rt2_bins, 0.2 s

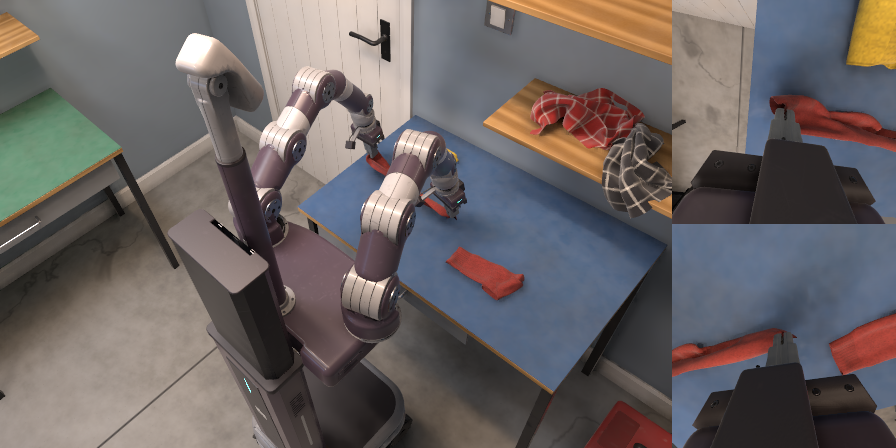R 535 -60 826, 24 -5 -97, -22 -98 0, 2. L 575 291 824, 18 0 -98, 0 -100 0, 2. Base. Camera -384 -659 2066, 41 51 -76, 70 -71 -9

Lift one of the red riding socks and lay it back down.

0 114 130 117 130 132 112 253 119 126 117 128 132 132 253 128 128 128
